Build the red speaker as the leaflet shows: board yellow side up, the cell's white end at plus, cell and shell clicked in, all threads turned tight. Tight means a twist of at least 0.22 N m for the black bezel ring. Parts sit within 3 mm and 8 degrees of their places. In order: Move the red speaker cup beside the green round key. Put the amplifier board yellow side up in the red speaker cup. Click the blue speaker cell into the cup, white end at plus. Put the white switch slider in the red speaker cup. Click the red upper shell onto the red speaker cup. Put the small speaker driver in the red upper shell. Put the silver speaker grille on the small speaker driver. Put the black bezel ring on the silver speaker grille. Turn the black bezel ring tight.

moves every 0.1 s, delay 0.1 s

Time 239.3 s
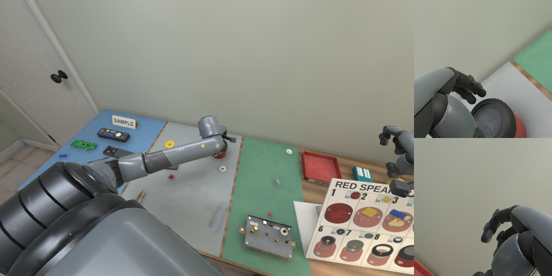C548 R612588315529587540520454586026t517517608i527575609m506544574r487540567e615565187 L512654382501600499479499402087t517505624i528402625m506401624r487460567e427605311

L500500501501445501500
L500500501500445501500e557511501
L501499500500453501500
L501499500500464502500
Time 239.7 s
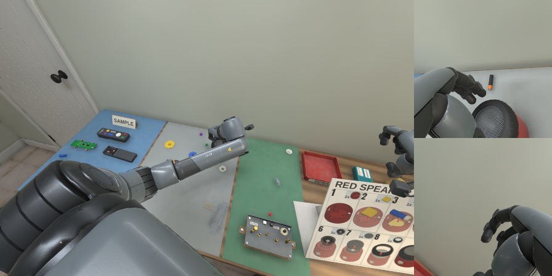C548 R612588315529587540520454586026t517517608i527575609m506544574r487540567e615565187 L512654382502600500556499417087t517505624i528402625m506401624r487460567e449613309

L500499499500478501500
L500499499500491501500
hold
hold
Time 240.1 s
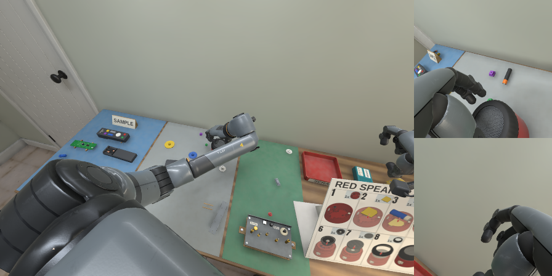C548 R612588315529587540520454586026t517517608i527575609m506544574r487540567e615565187 L512653382500600500576500435087t517505624i528402625m506401624r487460567e460613309

L500501500500500500500
L501505500
L501509500t500497500i500503500m500503500
L500508500t500495500i499506500m500505500
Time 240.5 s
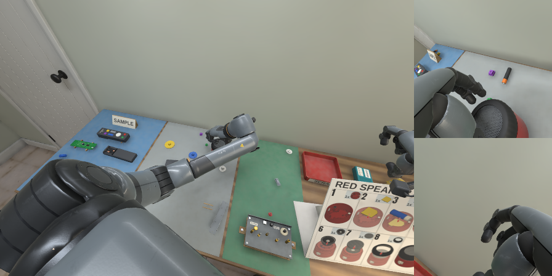C548 R612588315529587540520454586026t517517608i527575609m506544574r487540567e615565187 L512655382500600500576500435087t517505624i528402625m506401624r487460567e461613309

L500505501t500495500m500505500
Lt500495500i500505500m500505500
L500500500t500495500i499505500m500505500
Lt500495500i499505500m500505500
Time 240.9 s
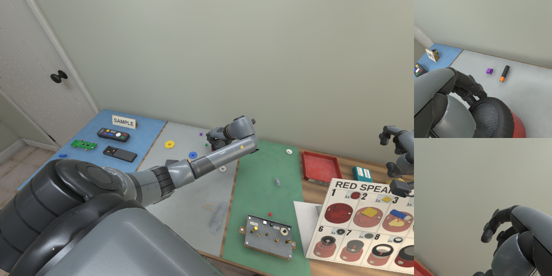C548 R612588315529587540520454586026t517517608i527575609m506544574r487540567e615565187 L512657382500600500576500435075t517499624i528408625m506407624r487460567e461613309

L500501500t500501500i500501500m500505500
L501502499t500491501i500505501
L501504498t501471498i499514500m500512499r500500497
L501505498t503452492i498524499m500521497
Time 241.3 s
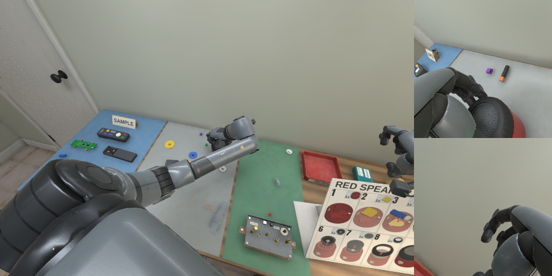C548 R612588315529587540520454586026t517517608i527575609m506544574r487540567e615565187 L512657382500600500576500435071t517498624i528410625m506409624r487460567e461613309

L501506499500502500500t504449488i498527497m500525495r500500497
L501506499499513500500t504450488i498529497m500526495r500500497
L500506498499525500500r500500497e471501499
L499506498499539500500t506451488m500527495
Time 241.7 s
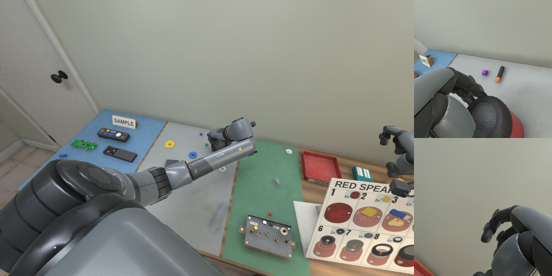C548 R612588315529587540520453586026t517517608i527575609m506544574r487540567e615565187 L513657382500600501567500426068t515494624i528410625m506409624r487459563e459614309

L499506497499549500500r500500497
L498507497499554500500
L498507497499555500500e445481504
L498507497499555500500r500499498e450473510
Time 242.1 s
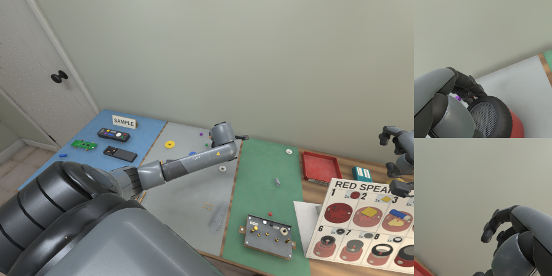C548 R612588315529587540520453586026t517517608i527575609m506544574r487540567e615565187 L513657382500600501502500400068t516494624i528410625m506409624r487459559e439612309

L498508497499554500500e459467514
L497508497499553500500e468461520
L497508497499552500500t507451488r500499498
L497509498499547501500
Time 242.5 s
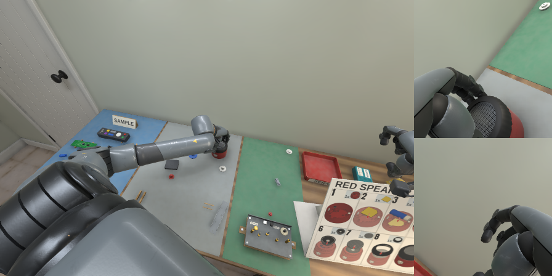C548 R612588315529587540520453586026t517517608i527575609m506544574r487540567e615565187 L513657382500600501430501428068t515494624i528410625m506409624r487458558e421597316

L496509499499543501500
L495509499499540501500
L496508499499540501500
L497508500498540501500
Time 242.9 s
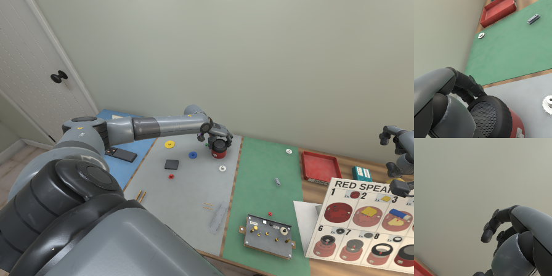C548 R612588315529587540520453586026t517517608i527575609m506544574r487540567e615565188 L512657383500600502401500483068t517494624i528410625m506409624r486458556e421581327

L497508500498544501500
L497508500499550500500
L498507500499551500500
L498506500499548501500
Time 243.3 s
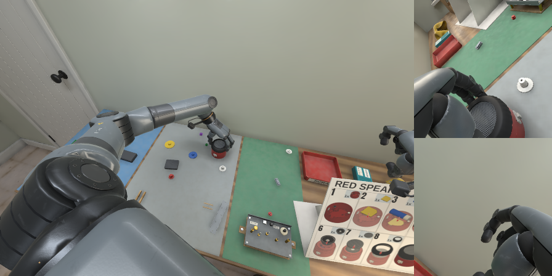C548 R612588315529587540520453586026t517517608i527575609m506544574r487540567e615565187 L512657383501600501412501548068t517494624i528410625m506409624r486458556e435583333

L499503500500537501500t502474498i499515500m500514499
L499500499500522501500t500499500i500500501m500500501
L499499498500510501500t500501500i500499500m500499500
Lt500501500i500498500m500498500
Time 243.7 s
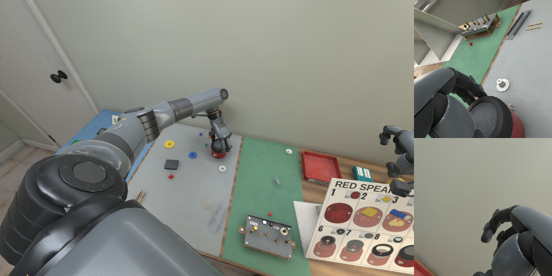C548 R612588315529587540520454586026t517517608i527575609m506544574r487540567e615565187 L512657382501600500442500582071t517496624i528409625m506408625r486458556e451582337

Lt500501500i500498500m500498500
Lt500501500i500498500m500498500
L500500500500498500500t500509499i501493500m500492500r500501504
L500499500500495500500t500510499i501493500m500489499r500502506
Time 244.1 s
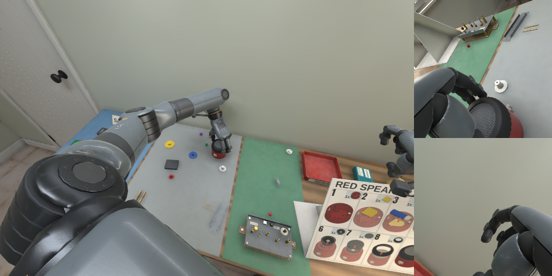C548 R612588315529587540520453586026t517517608i527575609m506544574r487540567e615565187 L512657382500600500443500582076t517499624i528406625m506406625r486458556e452582337

L500497500500484500500t500507500m500493500r500503507
L500496499500469500500t500502500i500499500m500499500r500501506
L499495499500456500500i500502500m500503500r500500505e449498489
L499495499500449500500m500503500e446493486
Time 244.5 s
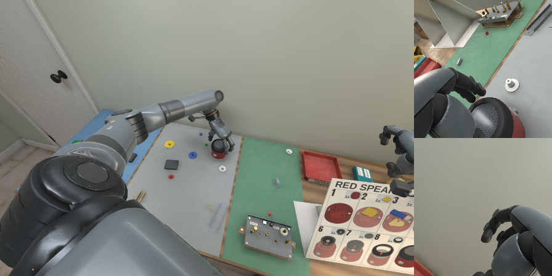C548 R612588315529587540520454586026t517517608i527575609m506544574r487540567e615565187 L512656382499600500420499560091t517507623i528400625m506398625r487460564e443583335

L500495499500449499500t500499500m500502500e452490485
L501496499500454499500
L501498499500457499500e472498485
L502499498500458499500e480518478
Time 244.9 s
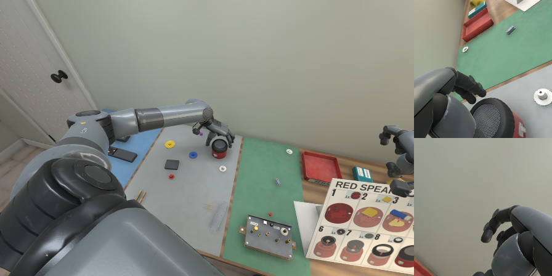C548 R612588315529587540520453586026t517517608i527575609m506544574r487540567e615565187 L512654382499600500400499492088t517506623i528402625m506400625r487460566e424579330

L502499499501458499500e487533473
L501499501501455499500
L501499501501450500500
L502499501501447500500
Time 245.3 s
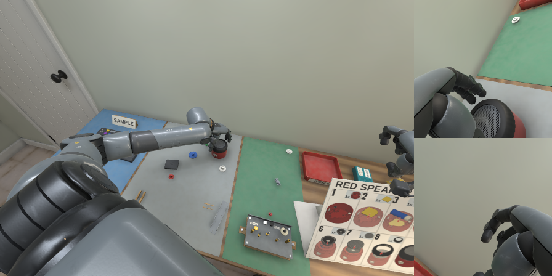C548 R612587315529587540520454586026t517517608i527575609m506544574r487540567e615565187 L512654382500600499426499433088t517505623i528402625m506400625r487460566e419590320

L501499502501446500500
L500499502501445501500
L500500502501445501500
L501500501501446501500
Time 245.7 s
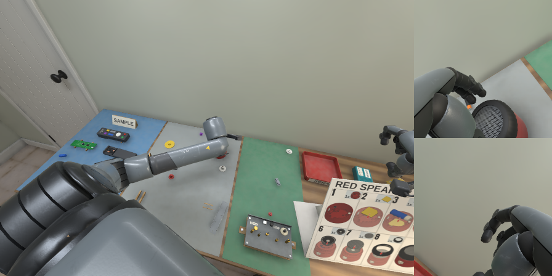C548 R612588315529587540520454586026t517517608i527575609m506544574r487540567e615565187 L512654382501600499496499400088t517505623i528402625m506400625r487460566e430606312

L500499501500446501500
L500499500500451501500e553505502
L501499500500462502500
L500499500500475502500
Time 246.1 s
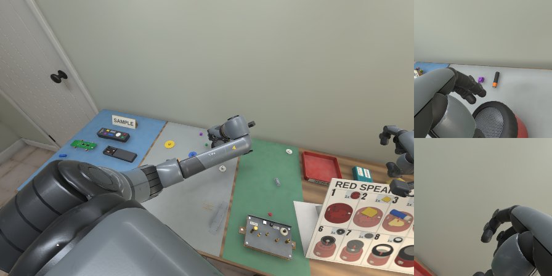C548 R612588315529587540520454586026t517517608i527575609m506544574r487540567e615565187 L512654382501600500565499424088t517505623i528402625m506400625r487460566e452613310

L500500499500488501500
hold
hold
hold
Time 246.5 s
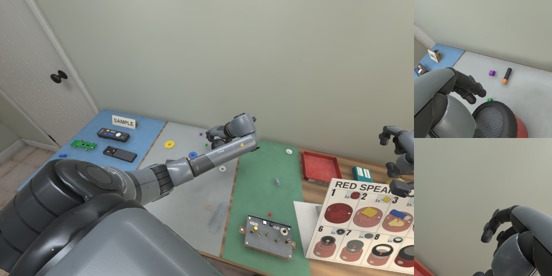C548 R612588315529587540520454586026t517517608i527575609m506544574r487540567e615565187 L512654382500600500576500435088t517505623i528402625m506400625r487460566e460612310

L499505500
L499510500t500496500i500502500m500503500
L500509500t500494500i500504500m500505500
L500504500t500494500i500504500
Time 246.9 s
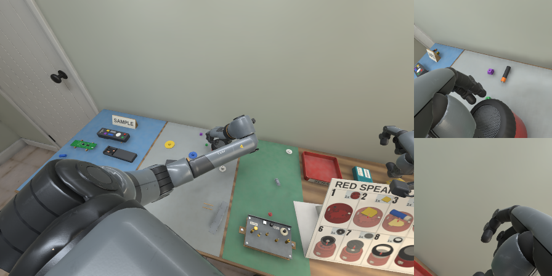C548 R612588315529587540520454586026t517517608i527575609m506544574r487540567e615565187 L512656382500600500576500435084t517503623i528403625m506402625r487460566e460613310

Lt500494500i500504500m500505500
Lt500494500i500504500m500505500
L500501499t500499500i500504500m500505500
Li500504500m500505500
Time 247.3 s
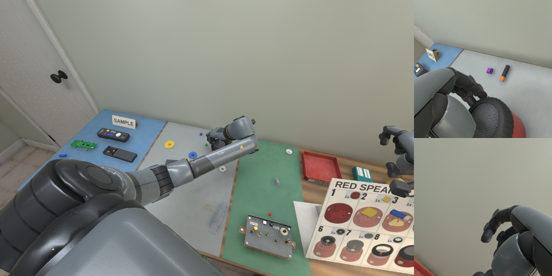C548 R612588315529587540520454586026t517517608i527575609m506544574r487540567e615565187 L512657382500600500576500435073t517498623i528408625m506408625r487460566e460613310

L500503500i500499500m500499500
L500504499t501479500i500507500m500508499r500500499
L501505498t502459495i499517500m500516498r500500497
L501504499500503500500t504447487i498526498m500525495
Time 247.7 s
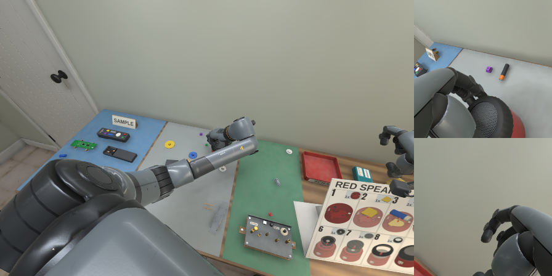C548 R612588315529587540520454586026t517517608i527575609m506544574r487540567e615565187 L512658382500600500576500435070t517496624i528409625m506409624r487460566e460613310

L500504499500515500500t504449487i498526498r500500497
L499504499500528500500i498528498m500527495r500500497
L499504499499541500500t505450487r500500497e453497500
L498505499499550500500r500500497e444491502
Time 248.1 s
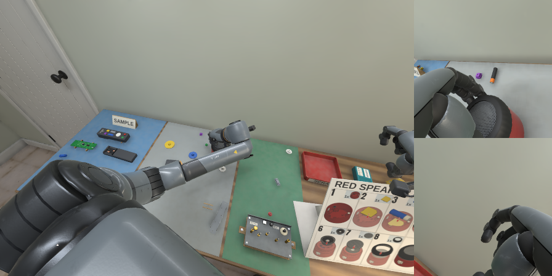C548 R612588315529587540520453586026t517517608i527575609m506544574r487540567e615565187 L512658382500600501555501416068t516494624i528409625m506409624r487460562e454614309

L498505498499554500500e442485502
L498505498499555500500r500499497e446478504
L498506498499556500500e452471509
L497506498499555500500e460465514
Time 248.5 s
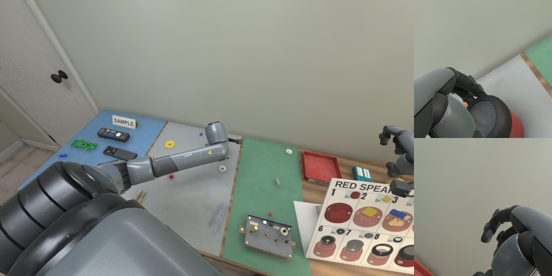C548 R612588315529587540520453586026t517517608i527575609m506544574r487540567e615565187 L512658382500600500479500402068t516494624i528409625m506409624r487459559e431607311

L497507498499553500500t506450487r500499498e471459520
L496508498499551500500
L495509499499546500500
L495511499499540500500
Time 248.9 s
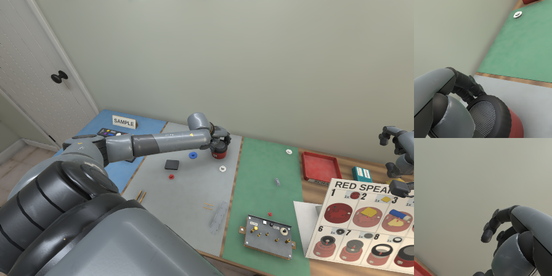C548 R612588315529587540520453586026t517517608i527575609m506544574r487540567e615565187 L512658382500600501417501445068t515494624i528409625m506409624r487458557e419591320

L494512500499537501500
L494513501498537501500
L494514501498538501500
L495514501499538501500t505449486i498527498m500527495r500499500
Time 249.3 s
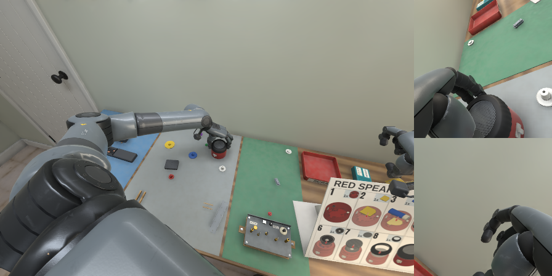C548 R612588316529587541520453586026t517517608i527575609m506544574r487540567e615565188 L512658383501600501400501497068t517494624i528409625m506409624r487458556e423580330

L496514501499536501500
L496514501499534501500
L496514501499534502500
L497513502499534502500
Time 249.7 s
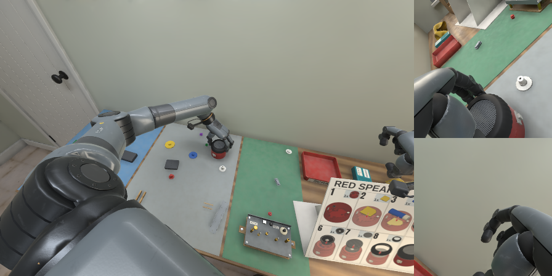C548 R612588316529587541520453586026t517517608i527575609m506544574r487540567e615565188 L512659384501600501411501546068t520493624i528408625m506409624r486457556e436582334

L498513502499533501500
L499513502499528501500
L499513501500521501500
L498513500500513501500
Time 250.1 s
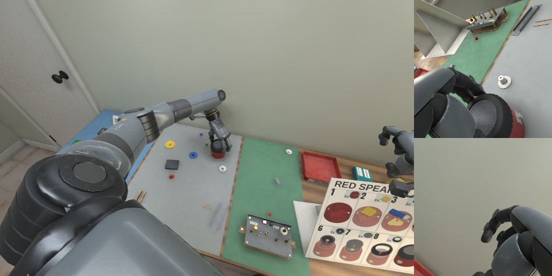C548 R612588316529587541520453586026t517517608i527575609m506544574r487540567e615565188 L512659384501600500437501578068t521493624i528408625m506409624r486457556e452582338

hold
hold
L498509499500500501500
L499505499500497500500
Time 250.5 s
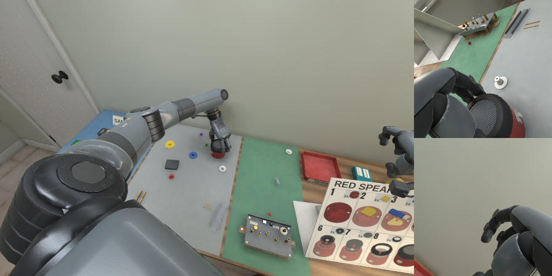C548 R612588316529587541520453586026t517517608i527575609m506544574r487540567e615565188 L512659384501600500442500581068t521494624i528408625m506409624r486457556e455582338

L499502499500497500500
L499500499500498500500
L500498499500499500500
L501496499
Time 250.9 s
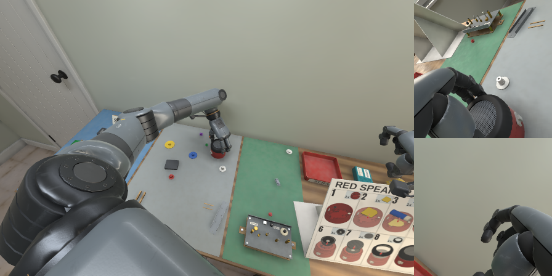C548 R612588315529587540520454586026t517517608i527575609m506544574r487540567e615565187 L511658383501600501438500578068t517493624i528409625m506409624r486457556e451582336

L501496500t506450486
L500496500
L499498500
hold
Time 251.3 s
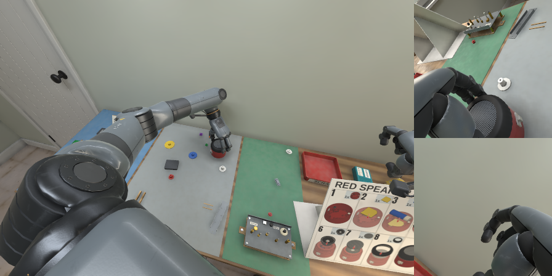C548 R612588315529587540520454586026t517517608i527575609m506544574r487540567e615565187 L511657383501600501438500578068t518493624i528409625m506409624r486457556e450582337

hold
Lt506449486
hold
L500502500
L500505500t504461493i498521499m500521497
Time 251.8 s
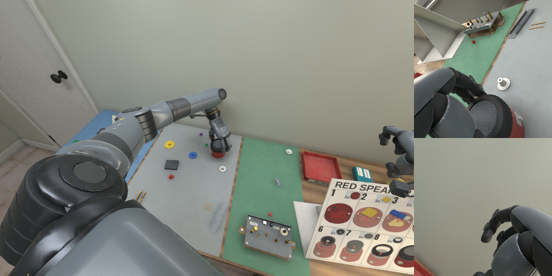C548 R612588315529587540520454586026t517517608i527575609m506544574r487540567e615565187 L511657383501600501438500578068t519493624i528409625m506409624r486457556e450582336

L500505500t501486500i499507501m500507500
L500503499t499500500i500499500m500499500
L500503499t499501500i500499500
L500503500500499500500t500501500i500498500m500498500
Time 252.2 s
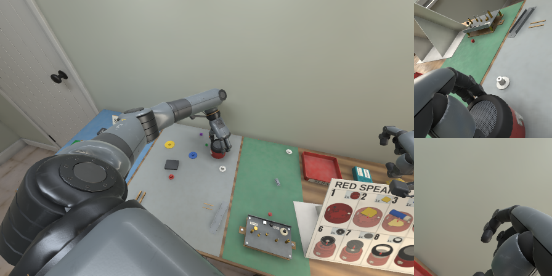C548 R612588315529587540520453586026t517517608i527575609m506544574r487540567e615565187 L511658383501600501438500578071t519495624i528408625m506408625r486457556e451582337

L500503500t500501500i500498500m500498500
Lt500504499i501494500m500494500r500501502
Lt499512499i501494501m500489500r500501505
Lt499510499i501490499m500489500r500503507
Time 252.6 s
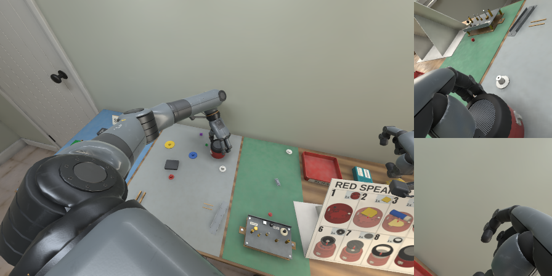C548 R612588315529587540520454586026t517517608i527575609m506544574r487540567e615565187 L511659383501600501437500578076t519498624i528404625m506405624r486457557e451583336

Lt499506500i500495499m500495500r500502507
Li500499500m500501500r500501505
Lt499499501i500503501m500504500r500500503
Li500504501m500504500r500500502
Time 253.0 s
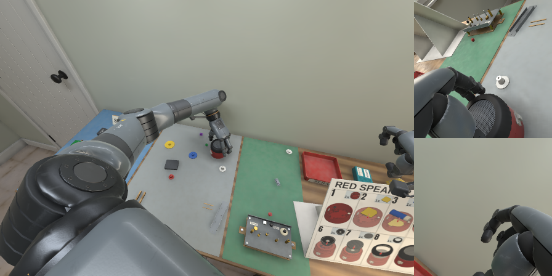C548 R612588315529587540520454586026t517517608i527575609m506544574r487540567e615565187 L511659383501600501437500578094t518507623i529396624m506396625r487460565e451583336

L500497500t499498500i500504500m500503500
L500493500m500502500
L499487499t500499500
L499480499
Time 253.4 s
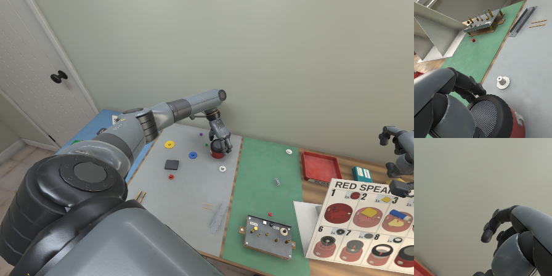C548 R612588315529587540520454586026t517517608i527575609m506544574r487540567e615565187 L511658383501600501437500578088t517505624i528401625m506400625r487460567e450582336

L498470498e484486504
L497461496
L495456493499500501500
L494455491
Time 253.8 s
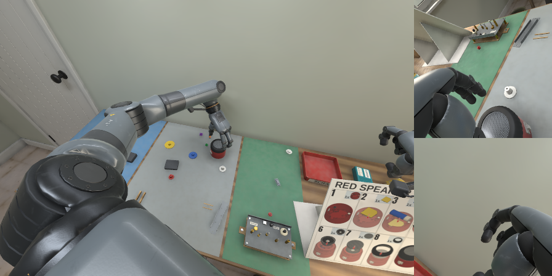C548 R612588315529587540520454586026t517517608i527575609m506544574r487540567e615565187 L511646382501600501437500578088t517505624i528401625m506401625r487460567e443577337

L494464492
L496476494
L498489497
hold
